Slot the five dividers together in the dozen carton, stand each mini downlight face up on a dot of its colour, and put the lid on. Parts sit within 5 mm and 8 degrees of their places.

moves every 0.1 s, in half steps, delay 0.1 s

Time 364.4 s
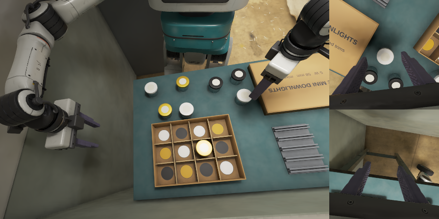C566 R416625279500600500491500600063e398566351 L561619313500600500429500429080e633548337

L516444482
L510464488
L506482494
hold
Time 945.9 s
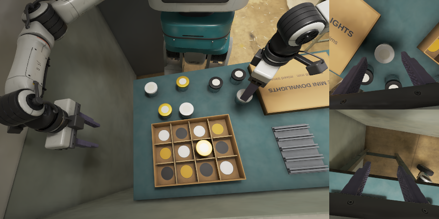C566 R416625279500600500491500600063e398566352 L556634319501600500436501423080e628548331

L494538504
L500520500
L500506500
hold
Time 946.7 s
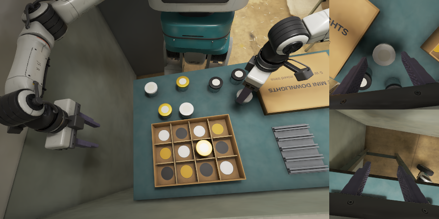C566 R416625279500600500491500600063e398566352 L556639319500600500436500423080e627550328

L524430480
L528414476
L530406473e521480536
L530412475
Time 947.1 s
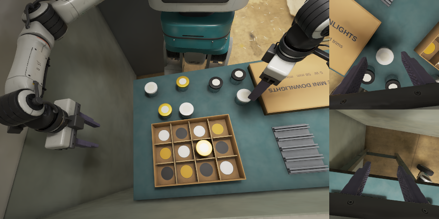C566 R416625279500600500491500600063e398566351 L561622315500600500436500423080e632549335

L526424480
L520446486
L512464490
L506482494
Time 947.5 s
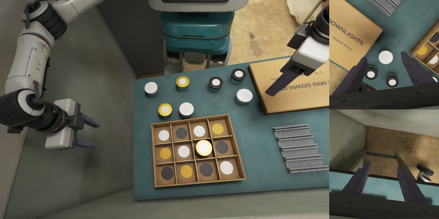C566 R416625279500600500491500600063e398566352 L566607311500600500436500423080e635546340

hold
L500500500
hold
L498504502
L494516506
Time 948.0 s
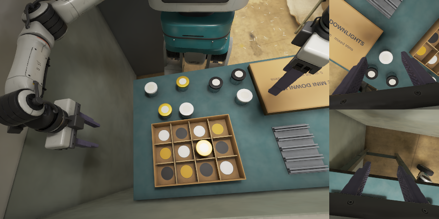C566 R416625279500600500491500600063e398566352 L566606310500600500436500423080e635546340

L488532510
L478552516
L470570525e488502480
L466584529e482502472
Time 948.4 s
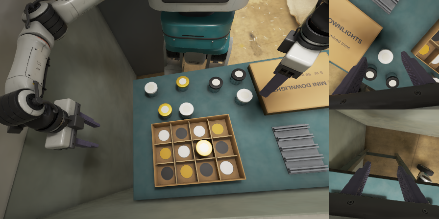C566 R416625279500600500491500600063e398566352 L563615313500600500436500423080e634546338

L465590531e477506464
L470586525e473512462
L478574516e475514466
L488556510
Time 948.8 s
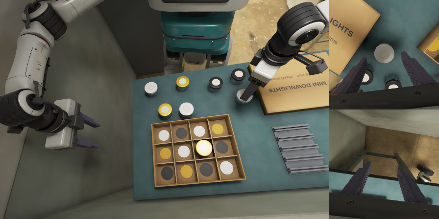C566 R416625279500600500491500600063e398566351 L556634319501600500436501423080e628547331

L494538506
L498520502e498516494
hold
hold
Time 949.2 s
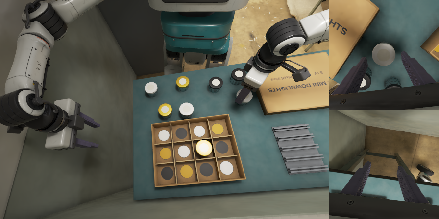C566 R416625279500600500491500600063e398566351 L555641320500600500436500423080e626551327

hold
L506484496
L512468490
L518448486500498500500
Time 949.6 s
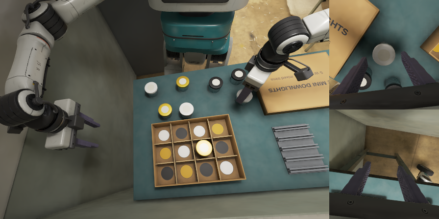C566 R416625279500600500491500600063e398566352 L556638319500600500436500423080e627551328

L524430480
L528414476
L532406473
L530412475e514484528
